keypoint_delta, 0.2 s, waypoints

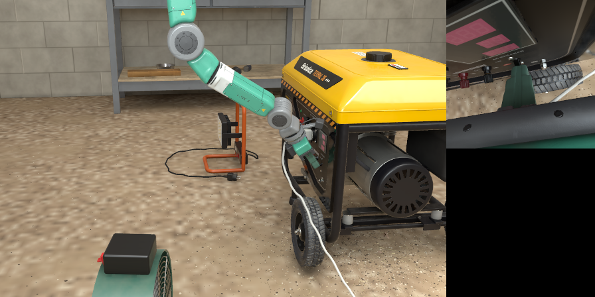R 292 551 1464, 55 80 24, 12 21 -97, 0. Base. Camera 912, 0 32 95, 100 0 0

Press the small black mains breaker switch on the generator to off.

R500500500499498510501502490 B500500500
